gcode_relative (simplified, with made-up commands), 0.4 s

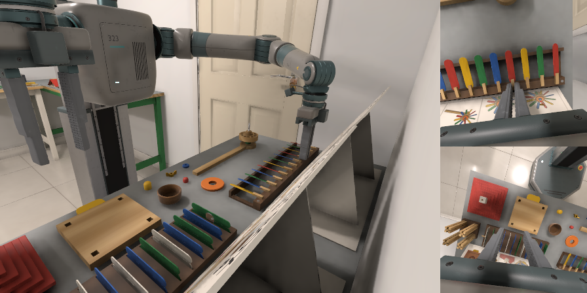R 443 -421 213, 0 0 -100, 0 100 0, 50. L 711 163 36, -1 0 -100, 15 99 0, 7. Base. Camera 809 -586 356, -45 81 -39, 87 49 2

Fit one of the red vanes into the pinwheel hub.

T1 G91 G1 X0.3 Y-0.1 Z-0.2
T2 G91 G1 X-11.8 Y0.7 Z61.9 A0.1 B-0.1 C4.5 S0.3
